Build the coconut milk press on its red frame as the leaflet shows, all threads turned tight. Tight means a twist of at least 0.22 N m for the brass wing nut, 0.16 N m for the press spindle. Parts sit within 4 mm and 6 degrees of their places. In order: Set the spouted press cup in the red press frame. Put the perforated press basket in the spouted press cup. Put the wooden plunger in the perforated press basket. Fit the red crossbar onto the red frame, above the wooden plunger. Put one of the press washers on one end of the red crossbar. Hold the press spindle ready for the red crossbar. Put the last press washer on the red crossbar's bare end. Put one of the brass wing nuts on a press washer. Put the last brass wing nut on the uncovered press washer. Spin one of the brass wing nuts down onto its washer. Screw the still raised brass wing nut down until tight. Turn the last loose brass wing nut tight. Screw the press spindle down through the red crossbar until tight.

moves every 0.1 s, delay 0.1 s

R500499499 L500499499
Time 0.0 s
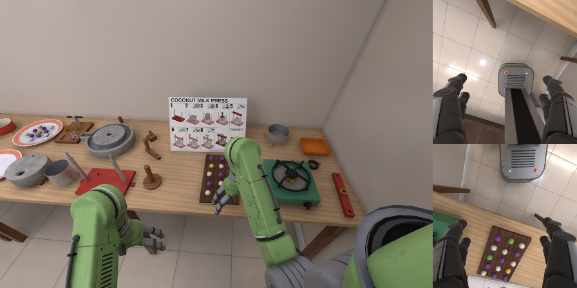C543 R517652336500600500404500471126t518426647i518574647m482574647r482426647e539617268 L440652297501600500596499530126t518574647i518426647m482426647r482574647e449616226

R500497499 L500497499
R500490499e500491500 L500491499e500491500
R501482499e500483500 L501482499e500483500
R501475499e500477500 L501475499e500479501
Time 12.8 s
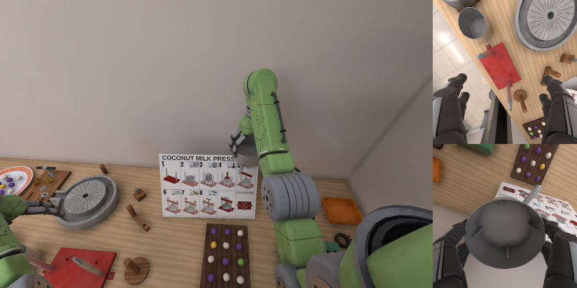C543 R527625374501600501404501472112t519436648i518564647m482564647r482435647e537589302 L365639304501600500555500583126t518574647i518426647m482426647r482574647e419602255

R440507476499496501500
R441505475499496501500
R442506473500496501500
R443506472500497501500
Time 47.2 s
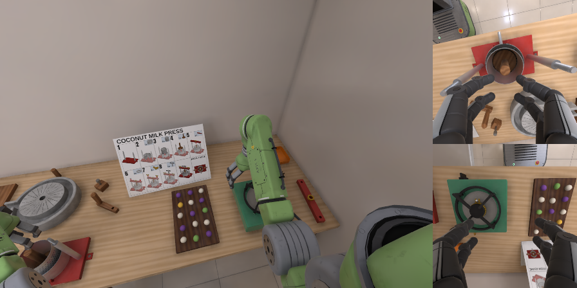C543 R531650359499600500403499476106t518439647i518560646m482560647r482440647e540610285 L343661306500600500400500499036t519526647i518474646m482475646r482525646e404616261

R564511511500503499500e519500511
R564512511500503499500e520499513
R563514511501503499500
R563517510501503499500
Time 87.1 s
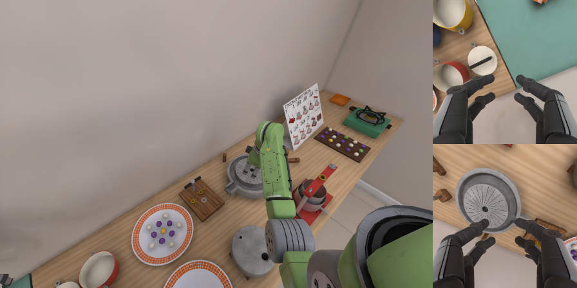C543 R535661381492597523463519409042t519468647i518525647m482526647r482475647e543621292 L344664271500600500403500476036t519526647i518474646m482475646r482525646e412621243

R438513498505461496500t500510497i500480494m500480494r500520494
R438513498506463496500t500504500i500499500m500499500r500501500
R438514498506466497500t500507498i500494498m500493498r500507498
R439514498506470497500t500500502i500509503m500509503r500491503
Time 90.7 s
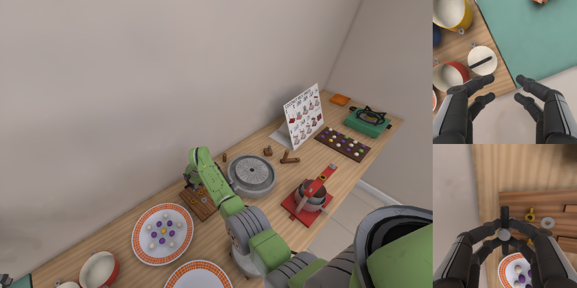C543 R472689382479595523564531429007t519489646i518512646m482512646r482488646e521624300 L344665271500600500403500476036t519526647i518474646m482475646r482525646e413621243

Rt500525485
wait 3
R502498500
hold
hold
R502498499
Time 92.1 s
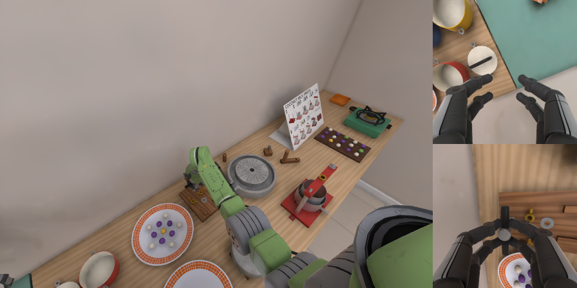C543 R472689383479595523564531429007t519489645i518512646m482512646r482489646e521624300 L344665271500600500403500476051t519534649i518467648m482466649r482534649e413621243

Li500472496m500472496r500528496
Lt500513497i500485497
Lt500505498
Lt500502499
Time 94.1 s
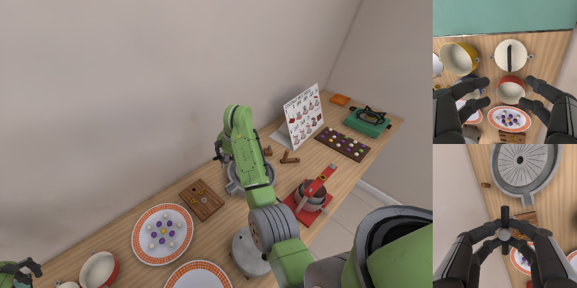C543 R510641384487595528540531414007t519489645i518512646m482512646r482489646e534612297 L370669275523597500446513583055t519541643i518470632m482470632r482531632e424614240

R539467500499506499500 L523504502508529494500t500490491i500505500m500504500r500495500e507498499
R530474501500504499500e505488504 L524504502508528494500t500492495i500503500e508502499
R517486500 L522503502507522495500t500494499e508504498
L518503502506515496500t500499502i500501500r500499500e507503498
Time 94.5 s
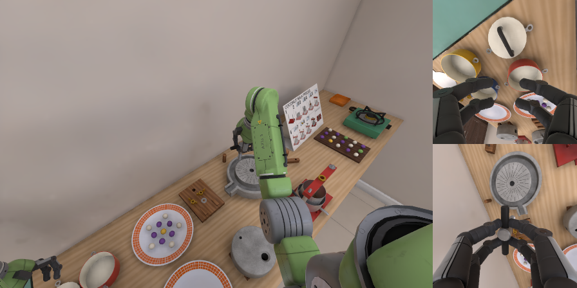C543 R526628384489595529532531411007t519489645i518512646m482512646r482489646e539606299 L379671276531595499487505599037t519529631i518475631m482475631r482525631e427614239

L510501500503508498500t500499500i500508497m500508497r500492497e503501499
Lt500497499i500501500m500501500r500499500
L500500499t500497499i500499501m500499501r500501501
Lm500496501r500504501
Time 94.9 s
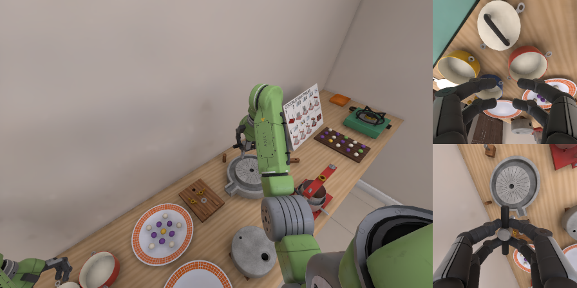C543 R528627384490595529532531410007t519489645i518512646m482512646r482489646e540605299 L384672277534594499502500600029t519526631i518480629m482480629r482520629e430615238

R501498499
Li500499500m500499500r500501500
B500498497
B502490489
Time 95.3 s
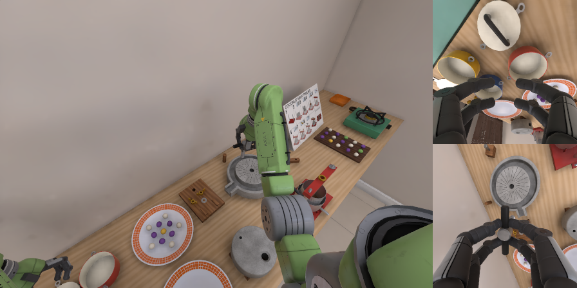C543 R528627384490595529532531410007t519489645i518512646m482512646r482489646e540605299 L384672277534594499502500600031t519524631i518477631m482477630r482523630e429615238

B503480478
B504469466
B505460456
R508501501 B506451447
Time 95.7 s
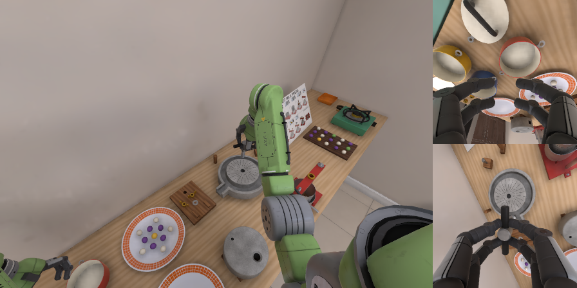C543 R529626385491595529532531410007t519489645i518512646m482512646r482489646e543605301 L386673278535594500501500600031t519524631i518477631m482476631r482524631e433615240

B506445440
B506441435
B506440434
B506440433
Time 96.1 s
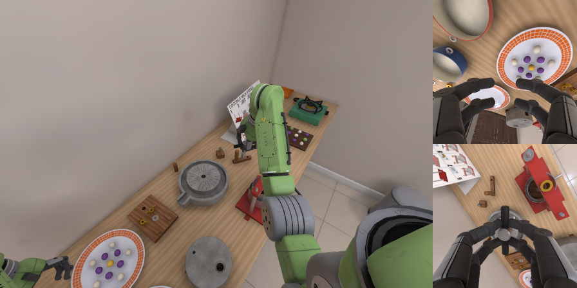C543 R528627384490595529532530410007t519489645i518512646m482512646r482489646e540605298 L384672277534594499502500600031t519524631i518477631m482476631r482524631e430614237

B506442435
B505445439
B505450445
B505457453
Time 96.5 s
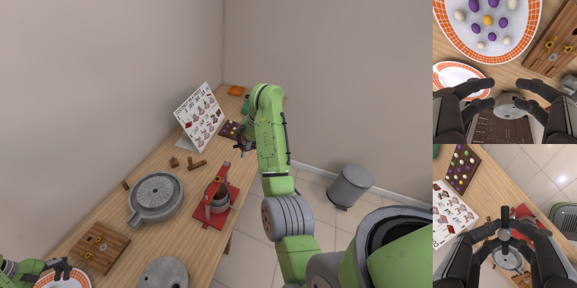C543 R528627384490595529532531410007t519489645i518512646m482512646r482489646e539605298 L384672276534594499501500600031t519524631i518477631m482476631r482524631e429614238

B504466462
B503477474
B502487486
hold
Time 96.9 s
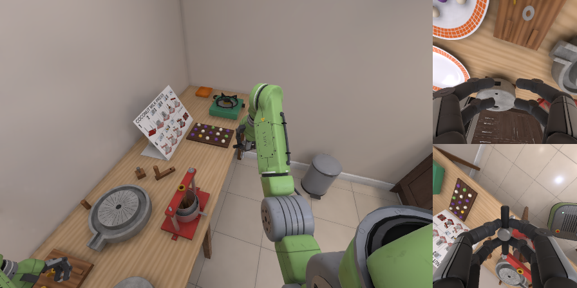C543 R527627384489595529532531410007t519489645i518512646m482512646r482489646e537605298 L383672276533594499501501600031t519524631i518477631m482476631r482524631e427614237

Rt500524486i500462474
hold
hold
hold
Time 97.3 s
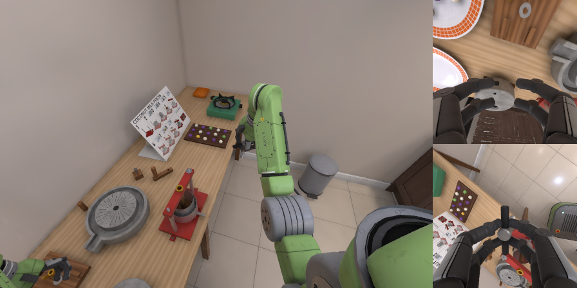C543 R528627384490595529532531410007t519489645i518512646m482512646r482489646e541605300 L384672277534594499501500600031t519524631i518477631m482476631r482524631e430615239

hold
hold
hold
hold
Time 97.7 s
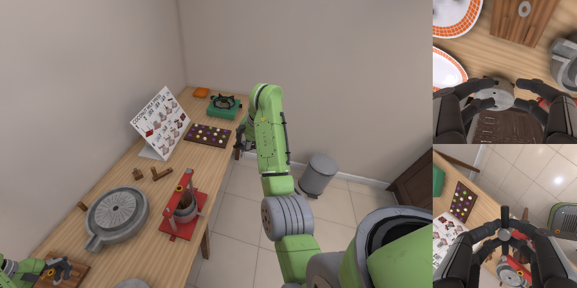C543 R528627384490595529532531410007t519489645i518512646m482512646r482489646e539605299 L384672277534594499501500600031t519524631i518477631m482476631r482524631e429615238

hold
L489510506
L477521514500499500500
L466530522500498500500
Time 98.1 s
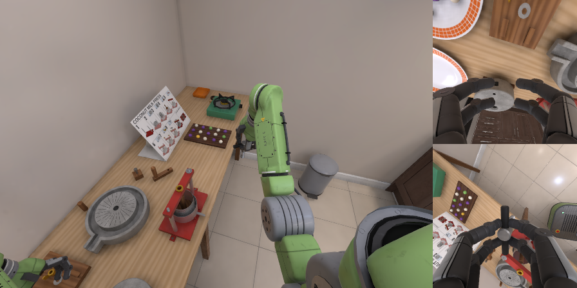C543 R528627384490595529532531410007t519489645i518512646m482512646r482489646e540605300 L382674278534594499501500600031t519524631i518477631m482476631r482524631e428616240

L459536525501498500500
L462533523501498501500
L472525517
L485513508
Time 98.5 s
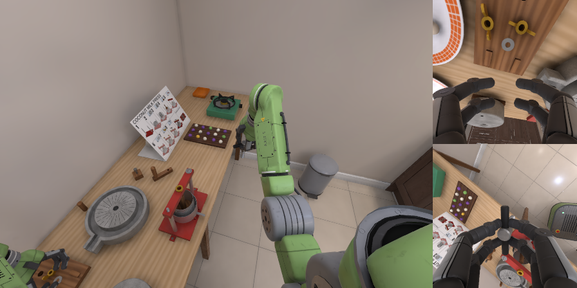C543 R528627384490595529532531410007t519489645i518512646m482512646r482489646e540605299 L367688288536593499499501600031t519524631i518477631m482476631r482524631e411621249

hold
L502498499
hold
hold
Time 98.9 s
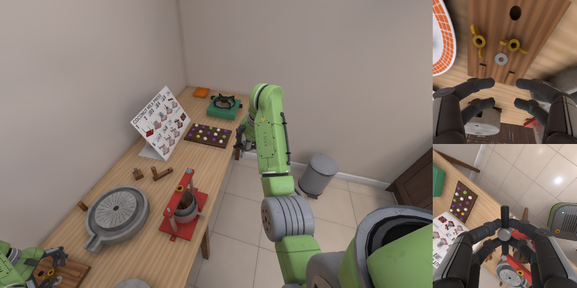C543 R528627384490595529532531410007t519489645i518512646m482512646r482489646e540605299 L363692290534594500498500600031t519524631i518477631m482476631r482524631e408621251

L500500500
L498506498e498507500
L497515494e496508499
L497522492e495507499
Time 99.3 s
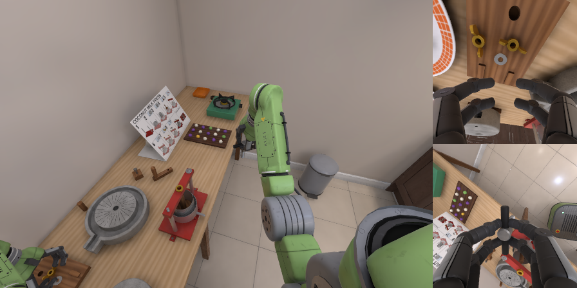C543 R528626384490595529532531410007t519489645i518512646m482512646r482489646e540605299 L362692290534594500498500600031t519524631i518477631m482476631r482524631e407622251

L498524494501499500500
L499523496
L500519498
L501513499
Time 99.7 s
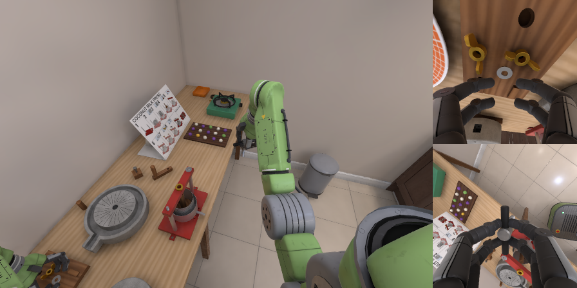C543 R528624384490595529532531410007t519489645i518512646m482512646r482489646e540604300 L361701288535594501498500600031t519524631i518477631m482476631r482524631e405623251

hold
hold
hold
hold
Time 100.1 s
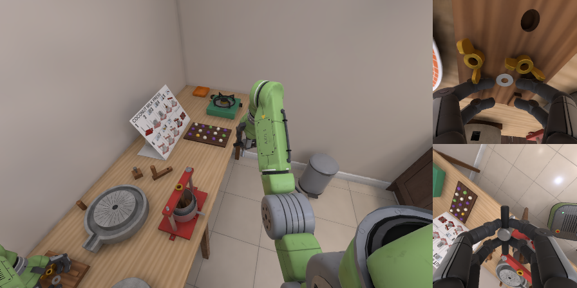C543 R528625384490595529532531410007t519489645i518512646m482512646r482489646e540604300 L361704288534594501497499600030t519523630i518477630m482476631r482524631e405624251

Lt500495501i500504501m500505500r500495500
hold
Lt500496500i500504501m500505500r500495500
Lt500498500i500505500m500505500r500495500
Lt500498500m500505500r500495500
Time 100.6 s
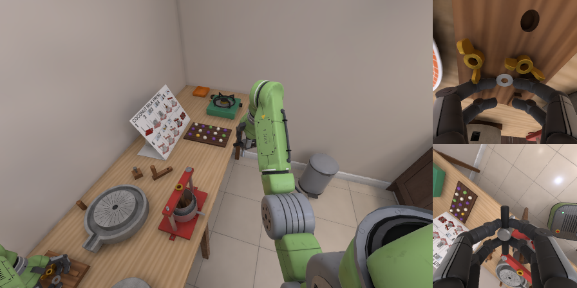C543 R528625384490595529532531410007t519489645i518512646m482512646r482489646e540604300 L361704288534594501497499600023t519519630i518480630m482481631r482519631e405624251

Lt500503500i500500501m500505500r500495500
Lm500505500r500495500
Lm500505500r500495500
Lm500505500r500495500
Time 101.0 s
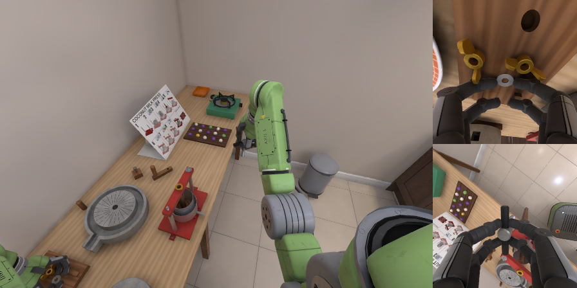C543 R528624384490595529532531410007t519489645i518512646m482512646r482489646e540604300 L361704288534594501497500600023t519520630i518481630m482486631r482514631e405624251

Lm500505500r500495500
Lm500505500r500495500
Lm500505500r500495500
Lt500496500i500502500m500502499r500498499
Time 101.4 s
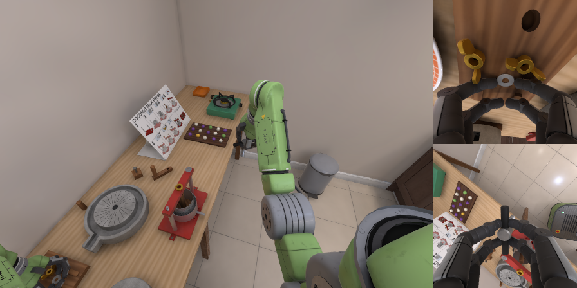C543 R528624384490595529532531410007t519489645i518512646m482512646r482489646e540604300 L361704288534594501497500600024t518521630i518481630m482492631r482508631e405624251

Lt500493499i500506498m500505496r500495496
hold
Rm500462474r500536477 L501501499i500507498m500505497r500495497
hold
hold
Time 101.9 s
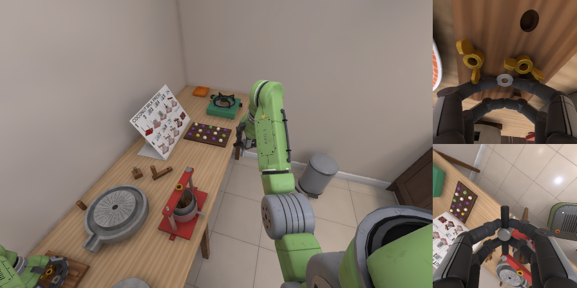C543 R528625384490595529532531410007t519489645i518512646m482512646r482489646e540604300 L360704288534594501497499600021t518518630i518481630m482494630r482506630e405624251

L503498499
L505493499
L507486499i500506498m500503499r500497499
L510480500t500497498i500505498m500502499r500498499
L521471505499494501500
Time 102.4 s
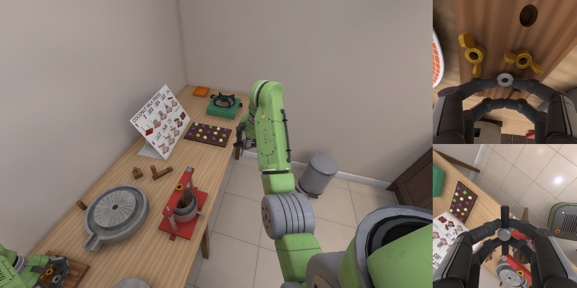C543 R528624384490595529532531410007t519489645i518512646m482512646r482489646e540604299 L363701288534594501497499600021t518518631i518481631m482494630r482506630e407624250

L533462511499487502500
L543461517499484502500
L550465523499482502500t500496498i500506497m500504498r500496498
L553469527499480501500i500507497
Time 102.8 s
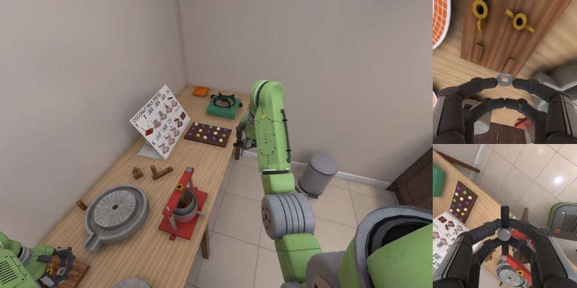C543 R528624384490595529532531410007t519489645i518512646m482512646r482489646e540604300 L375687293531595506482500598021t518518631i518481631m482494630r482506630e420625247

L553471528499480501500t500495498m500505498
L553471528500479501500
L554471528501477500500
L554471528501477499500
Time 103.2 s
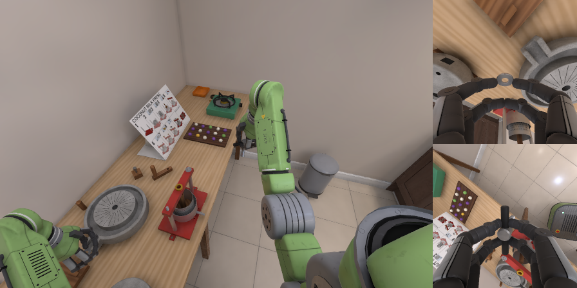C543 R528625384490595529532531410007t519489645i518512646m482512646r482489646e540604300 L397674305524596513454500589021t518518631i518481631m482494630r482506630e434628242

L554472528501477499500
L554472527502477499500
L555472527502477498500
L555473528503479498500
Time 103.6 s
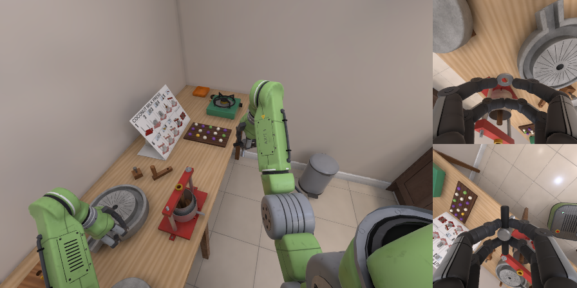C543 R528625384490595529532531410007t519489645i518512646m482512646r482489646e540604300 L420662318518596521426498568021t518518631i518481631m482494630r482506630e442630241

L555475528503480498500
L557480529503482497500
L557485528503484497500
L550493524503487498500
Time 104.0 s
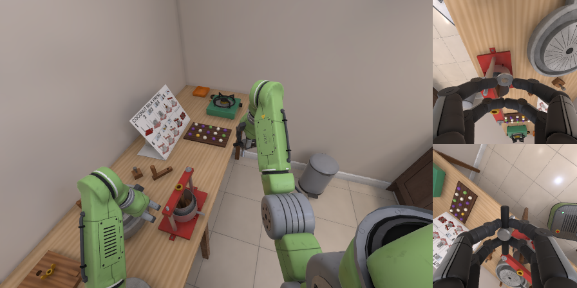C543 R528625384490595529532531410007t519489645i518512646m482512646r482489646e540604300 L444651331512595529410498543021t518518631i518481631m482494630r482506630e446632247

L541499518502491498500
L523501510
L507500502501499499500
Lt500496498i500506497m500503498
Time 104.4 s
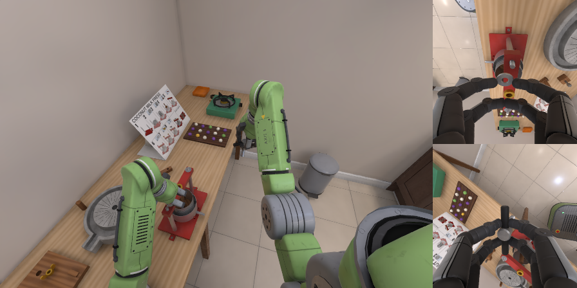C543 R528625384490595529532531410007t519489645i518512646m482512646r482489646e539604299 L460650339509594532404499530021t518518631i518481631m482494630r482506630e450632253

L499500498t500497499i500505498m500502499r500498499
L498500498
L494504497
L490509495t500497498
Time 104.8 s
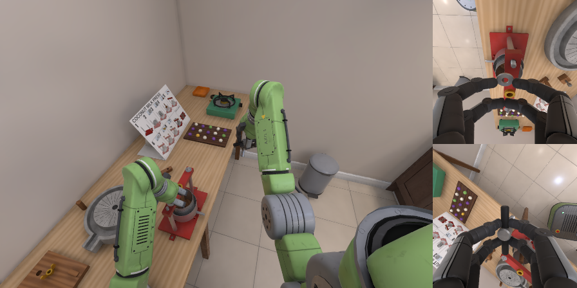C543 R528624384490595529532531410007t519489645i518512646m482512646r482489646e540604300 L461650339510594533404500529021t518518631i518481631m482494630r482507630e451633253

L489510495
L491509496499500500500
Rt499524487i501461473r501536477 L495506497
hold
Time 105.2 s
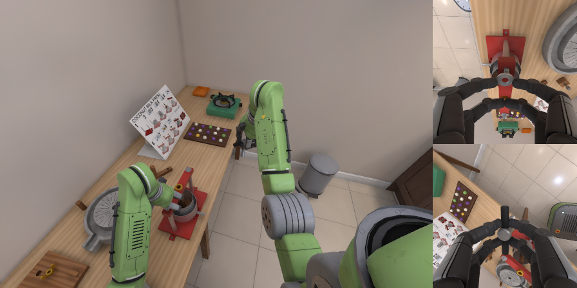C543 R528625384490595529532531410007t519489645i518512646m482512646r482489646e540604299 L457654338510594532404500529021t518518631i518481631m482494630r482507630e449635251

hold
hold
hold
L499500499
L499501499
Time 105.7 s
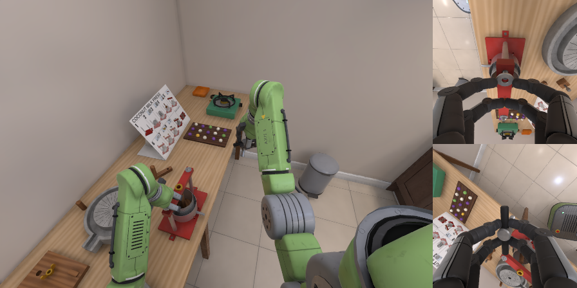C543 R528625384490595529532531410007t518489646i518512646m482512646r482489646e539604299 L456655337510594532404500529021t518518631i518481631m482494630r482507630e449635251

L499503498
L500505498
L500508499
L500509499t500496498i500505498m500503498r500496498
